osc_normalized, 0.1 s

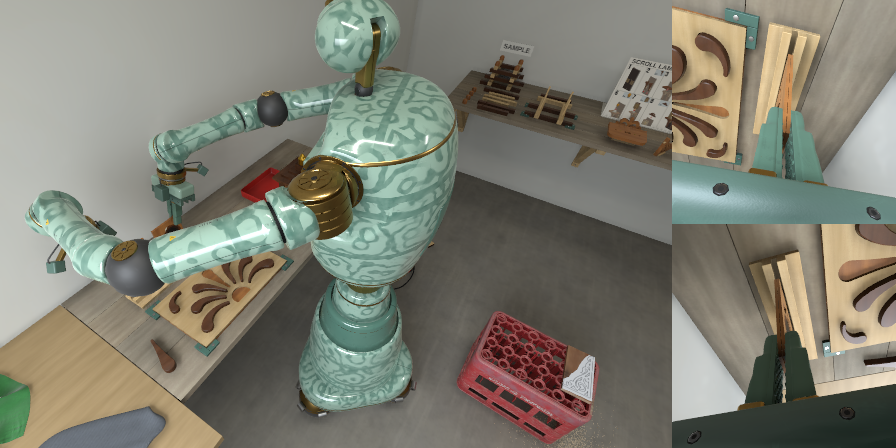R 522 147 962, 6 25 -97, -98 22 0, 5. L 558 318 962, -6 -25 -97, 98 -21 0, 5. Base. Camera -111 680 1667, 21 -68 -71, -94 -33 3

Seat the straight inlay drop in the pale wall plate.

[-0.014, -0.020, 0.051, 0.000, -0.001, 0.007, 1.00, -0.014, -0.017, 0.051, 0.000, -0.002, 0.008, 1.00, 0.000, 0.000, 0.000]
